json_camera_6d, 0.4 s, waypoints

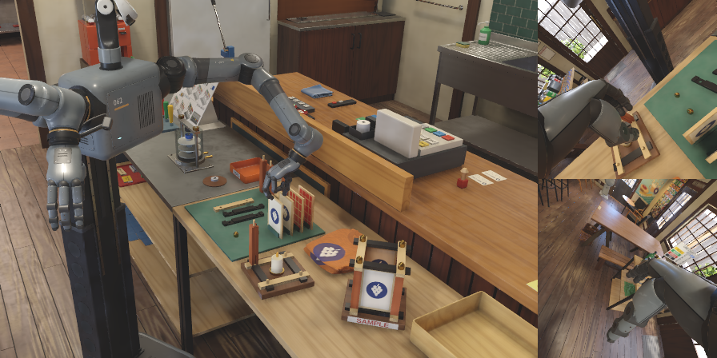R -405 64 1187, -2 90 44, 17 44 -88, 96, tips 17 -13 122, 29 106 123, 6 107 125, -18 107 121. L 30 49 1929, -2 90 44, 93 -15 34, 35, tips 17 -21 123, 26 -72 125, 6 -72 124, -13 -41 66. Base. Camera 1149, 2 -89 -45
{"right": {"position": [-0.405, 0.064, 1.187], "rotation": [0.985, -0.056, 0.162, 0.170, 0.439, -0.882], "gripper": 0.096, "thumb": [0.017, -0.013, 0.122], "index": [0.029, 0.106, 0.123], "middle": [0.006, 0.107, 0.125], "ring": [-0.018, 0.107, 0.121]}, "left": {"position": [0.030, 0.049, 1.929], "rotation": [-0.369, -0.417, 0.830, 0.929, -0.150, 0.338], "gripper": 0.035, "thumb": [0.017, -0.021, 0.123], "index": [0.026, -0.072, 0.125], "middle": [0.006, -0.072, 0.124], "ring": [-0.013, -0.041, 0.066]}, "base": [0.000, 0.000, 0.000]}

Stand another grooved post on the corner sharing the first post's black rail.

{"right": {"position": [-0.406, 0.064, 1.187], "rotation": [0.985, -0.056, 0.162, 0.170, 0.439, -0.882], "gripper": 0.096, "thumb": [0.017, -0.013, 0.122], "index": [0.029, 0.106, 0.124], "middle": [0.006, 0.107, 0.125], "ring": [-0.018, 0.107, 0.121]}, "left": {"position": [0.070, -0.010, 2.063], "rotation": [-0.400, -0.420, 0.814, 0.916, -0.169, 0.363], "gripper": 0.035, "thumb": [0.017, -0.021, 0.123], "index": [0.026, -0.072, 0.125], "middle": [0.006, -0.072, 0.124], "ring": [-0.013, -0.041, 0.067]}, "base": [0.000, 0.000, 0.000]}
